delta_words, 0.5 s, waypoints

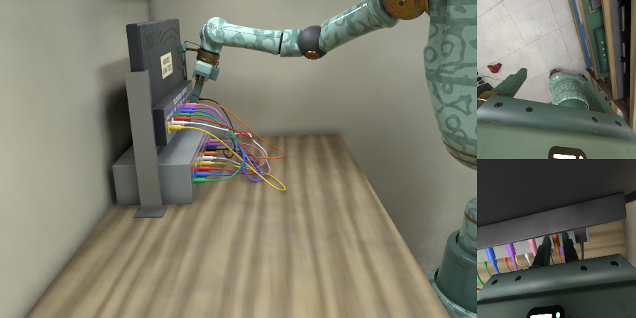R -147 258 1421, -37 93 3, 5 -1 100, 23. L 504 345 509, 0 100 0, -77 0 64, 110. Base. Camera 1230, -1 31 95, 100 5 0

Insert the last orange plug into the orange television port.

R right 27 up 29 near 3 tipaway 0 L right 1 B500500500
